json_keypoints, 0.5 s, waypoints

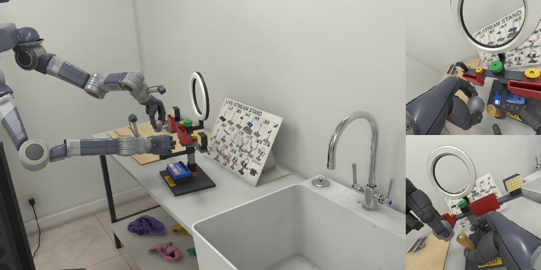R 611 6 214, -6 91 -42, 100 7 0, 40, tips 15 19 124, 21 75 126, 4 75 125, -12 75 122, -28 77 109. L 599 57 275, 0 0 -100, -39 -92 0, 33, tips 15 -22 124, 24 -70 125, 7 -71 125, -11 -43 56, -22 -42 51. Base. Camera 806 -1560 828, -2 93 -36, 100 -1 -8
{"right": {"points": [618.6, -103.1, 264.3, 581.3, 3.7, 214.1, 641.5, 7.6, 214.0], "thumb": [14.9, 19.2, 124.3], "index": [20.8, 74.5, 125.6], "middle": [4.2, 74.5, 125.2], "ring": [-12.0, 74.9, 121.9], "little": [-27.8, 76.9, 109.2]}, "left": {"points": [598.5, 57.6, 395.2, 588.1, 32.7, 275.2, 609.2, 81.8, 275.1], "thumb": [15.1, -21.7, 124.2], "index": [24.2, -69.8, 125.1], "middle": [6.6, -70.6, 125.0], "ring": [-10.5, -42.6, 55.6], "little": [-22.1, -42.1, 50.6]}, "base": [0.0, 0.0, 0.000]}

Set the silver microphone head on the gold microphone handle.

{"right": {"points": [616.8, -76.8, 252.2, 579.8, 30.1, 202.1, 639.7, 33.9, 201.9], "thumb": [14.8, 18.3, 124.5], "index": [20.8, 73.8, 125.8], "middle": [4.2, 73.9, 125.3], "ring": [-12.1, 74.7, 121.9], "little": [-27.6, 77.3, 109.2]}, "left": {"points": [600.0, 57.2, 395.5, 591.7, 39.3, 275.5, 606.9, 74.9, 275.4], "thumb": [16.4, -35.7, 121.2], "index": [23.4, -64.0, 123.8], "middle": [6.4, -63.7, 122.9], "ring": [-10.7, -42.8, 55.4], "little": [-21.5, -41.4, 51.1]}, "base": [0.0, 0.1, 0.000]}
